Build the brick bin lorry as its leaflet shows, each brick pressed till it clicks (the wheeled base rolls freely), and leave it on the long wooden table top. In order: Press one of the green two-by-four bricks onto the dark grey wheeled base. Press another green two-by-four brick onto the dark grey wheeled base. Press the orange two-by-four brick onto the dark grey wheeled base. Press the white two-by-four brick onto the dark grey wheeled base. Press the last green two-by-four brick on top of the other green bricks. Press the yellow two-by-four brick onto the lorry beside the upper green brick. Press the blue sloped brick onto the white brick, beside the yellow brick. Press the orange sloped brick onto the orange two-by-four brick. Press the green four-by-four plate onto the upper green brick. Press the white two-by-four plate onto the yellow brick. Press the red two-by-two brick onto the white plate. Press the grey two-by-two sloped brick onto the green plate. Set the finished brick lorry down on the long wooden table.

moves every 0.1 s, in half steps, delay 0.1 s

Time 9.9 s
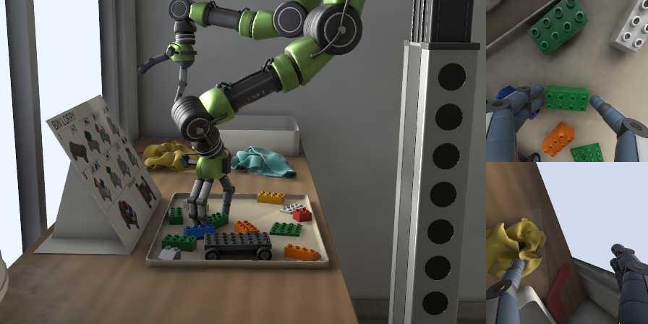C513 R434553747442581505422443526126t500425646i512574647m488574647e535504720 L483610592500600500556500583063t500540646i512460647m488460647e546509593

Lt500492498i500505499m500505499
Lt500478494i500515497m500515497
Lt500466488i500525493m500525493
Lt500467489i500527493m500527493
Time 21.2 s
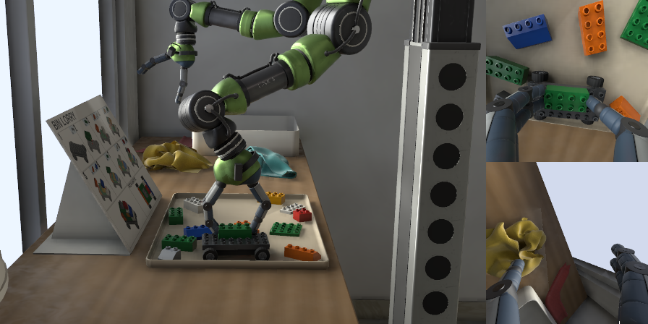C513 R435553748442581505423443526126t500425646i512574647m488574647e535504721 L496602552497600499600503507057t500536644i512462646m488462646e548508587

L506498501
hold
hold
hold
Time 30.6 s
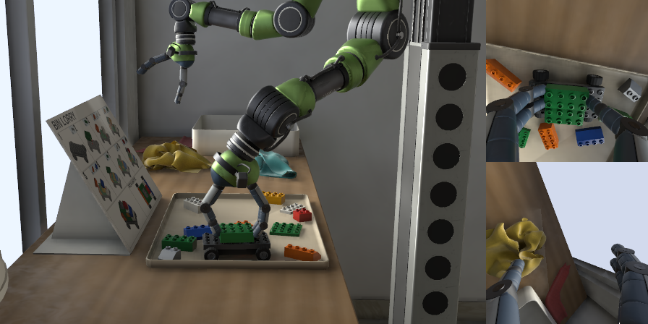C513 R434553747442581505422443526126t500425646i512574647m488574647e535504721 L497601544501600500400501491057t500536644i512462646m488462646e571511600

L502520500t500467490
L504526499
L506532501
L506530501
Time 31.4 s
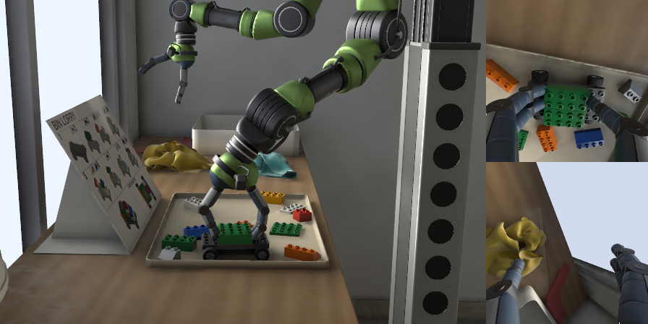C513 R435553747442581505422443526126t500425646i512574647m488574647e535504721 L496602544501600500400501491057t500536644i512462646m488462646e570511600

L506500499
hold
hold
hold
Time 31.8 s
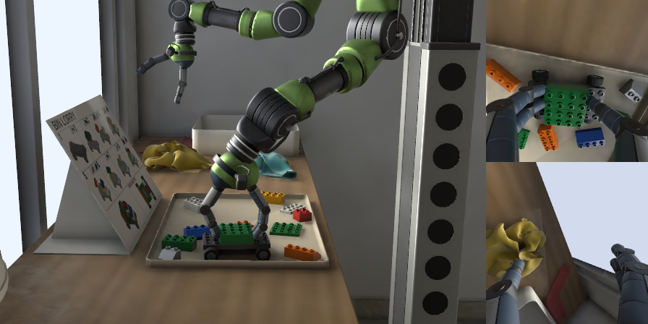C513 R434553747442581505422443526126t500425646i512574647m488574647e535504720 L497602544502600500400502491057t500536644i512462646m488462646e571511600

hold
hold
hold
Lt500468490i500528494m500528494
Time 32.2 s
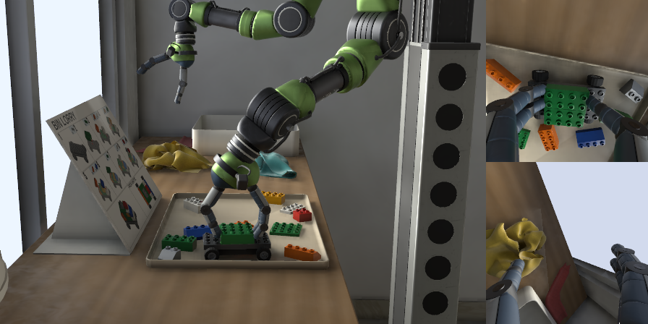C513 R434553747442581505422443526126t500425646i512574647m488574647e535504720 L497602544502600500400502491057t500536644i512462646m488462646e571511600

L502500500t500484497i500514498m500514498
L502498500t500501500i500500501m500500501
L502496500t500502500i500498500m500498500
L502492502500502500500t500502500i500497500m500497500
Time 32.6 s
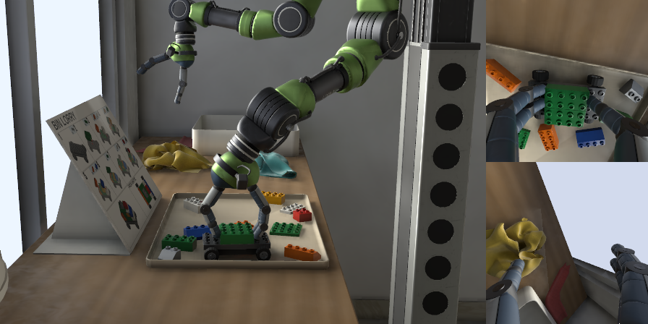C513 R434553747442581505422443526126t500425646i512574647m488574647e535504721 L497602544502600500400502491061t500539644i512460647m488460647e571511600

L503476508500510500500t500503500i500496500m500496500
L505460517500520500500t500509501i500492500m500492500
L507456537500542500500i500494500m500494500
L511466559502564502500
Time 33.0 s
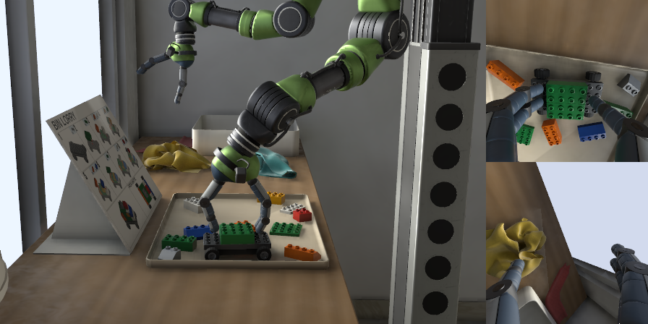C513 R434553747442581505422443526126t500425646i512574647m488574647e535504720 L497597546502600500400502500075t500546645i512454647m488454647e573511602

L514480577502584502500
L514490587502598502500
L515496593502604502500
L513498595502608502500
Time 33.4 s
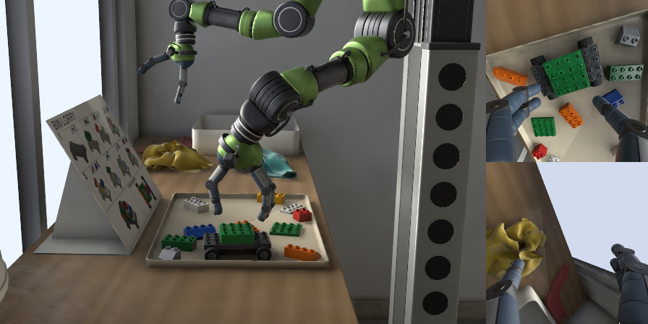C513 R434553747442581505422443526126t500425646i512574647m488574647e535504720 L499595559501600499411502546078t500548645i512453647m488453647e576511605

L515504597502608502500
L517512593502602502500
L513526575502582502500
L511536553502558502500
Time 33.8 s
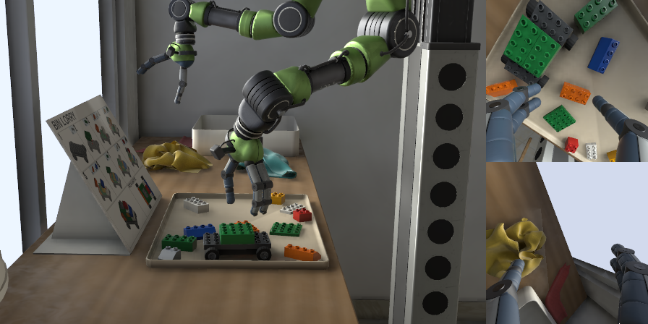C513 R434553747442581505422443526126t500425646i512574647m488574647e535504720 L501596573500600499449501586078t500548645i512453647m488453647e578511604

L505532530502534500500
hold
L501508504502506500500
hold
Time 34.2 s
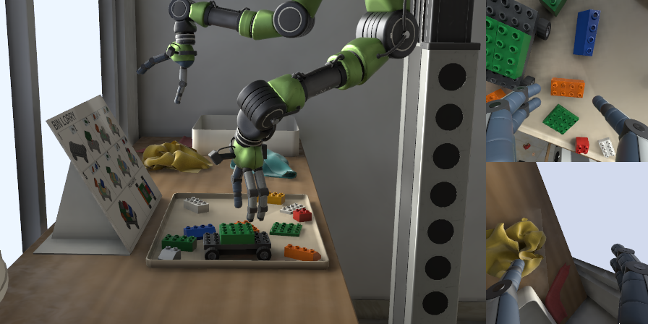C513 R434553747442581505422443526126t500425646i512574647m488574647e535504721 L502600577500600499462501593078t500548645i512453647m488453647e576511603

hold
hold
L502514502
L502530502
L500542502
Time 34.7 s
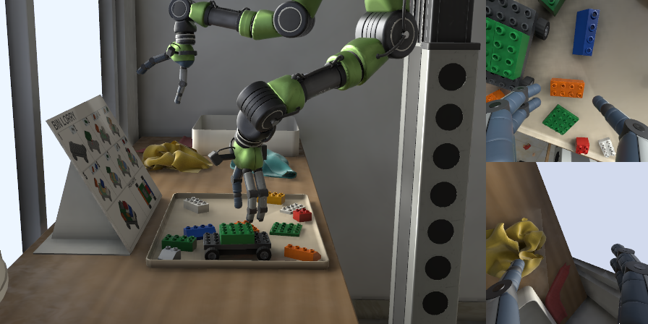C513 R434553747442581505422443526126t500425646i512574647m488574647e535504720 L502601577500600500462500593078t500548645i512453647m488453647e575511602

L500544500
L502538500
L502530500
L502518500
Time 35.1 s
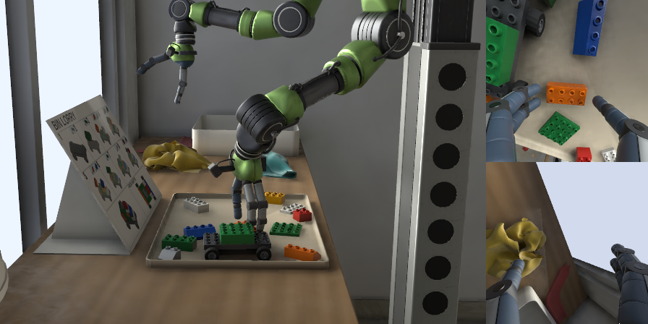C513 R434553747442581505422443526126t500425646i512574647m488574647e535504721 L502608577500600500462500593078t500548645i512453647m488453647e573511601

hold
hold
hold
L502500500
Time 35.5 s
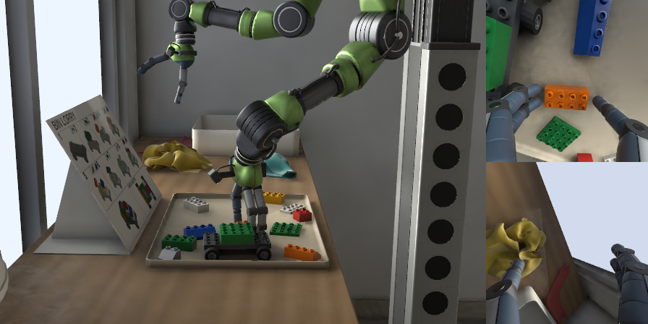C513 R434553747442581505422443526126t500425646i512574647m488574647e535504720 L502610577500600500462500593078t500548645i512453647m488453647e572511600

hold
Lt500495500i500504500m500504500
Lt500488500i500512500m500512500
Lt500488500
Lt500488500i500512500m500512500
Lt500495499i500503499m500503499
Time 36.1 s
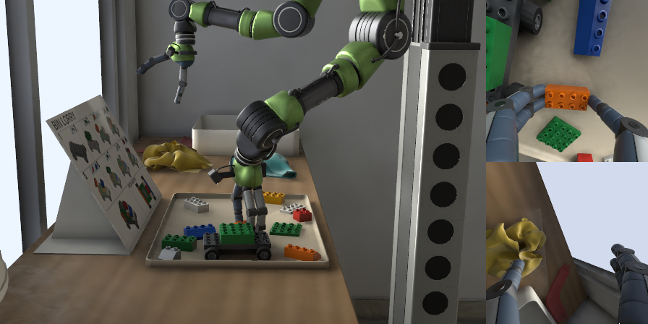C513 R434553747442581505422443526126t500425646i512574647m488574647e535504720 L502610577500600500462500593060t500539646i512462647m488462647e572511600

Lt500481496i500513498m500513498
Lt500469490i500523495m500523495
Lt500466489i500527494m500527494
Lt500466488i500530492m500530492
L502498500
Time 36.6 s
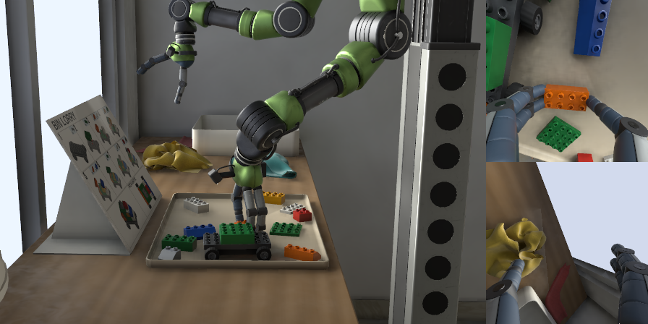C513 R434553747442581505422443526126t500425646i512574647m488574647e535504720 L502610577500600500462500593057t500536644i512462647m488462647e572511600

L502492500
L502474500
L502452500
L503428493500502500500
L507414482500506500500
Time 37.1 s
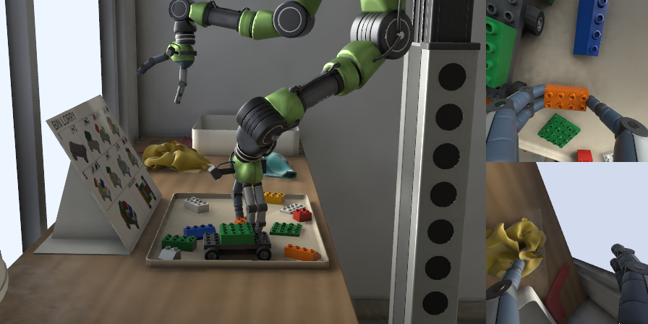C513 R434553747442581505422443526126t500425646i512574647m488574647e535504720 L502606577500600500462500593057t500536644i512462647m488462646e575511602

L517424448500516500500
L527444412498528500500
L533468380498536498500
L538486369498540498500
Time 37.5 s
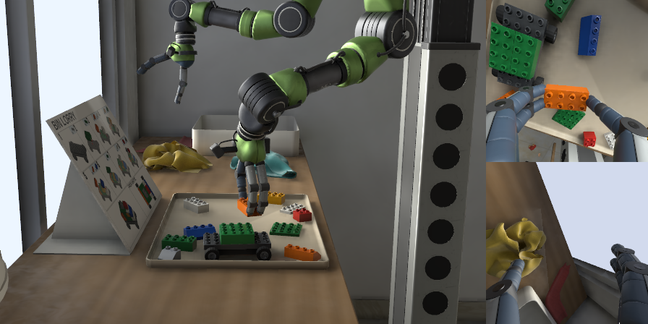C513 R435553747442581505422443526126t500425646i512574647m488574647e535504721 L504594569499600499471500596057t500536644i512462647m488462646e573511602

L534500384498536498500
L527510410498528498500
L519510446
hold
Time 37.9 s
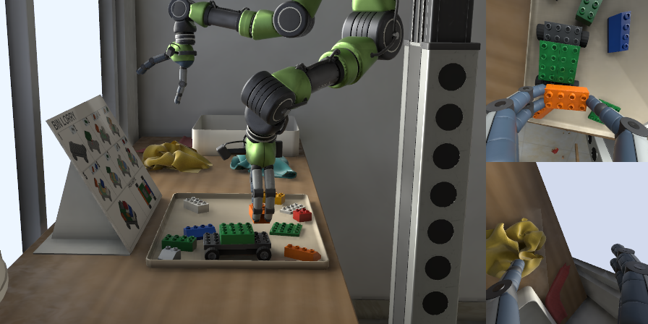C513 R434553747442581505422443526126t500425646i512574647m488574647e535504721 L509595552499600499489501599057t500536644i512462647m488462646e566511595

L506502491500504498500
hold
hold
hold
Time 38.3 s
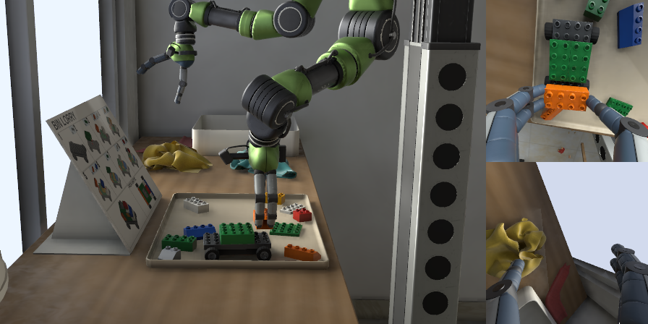C513 R434553747442581505422443526126t500425646i512574647m488574647e535504720 L510595550500600499491501600057t500536644i512462647m488462646e565511594

L500508500
L498518500
L498526500
L496528499
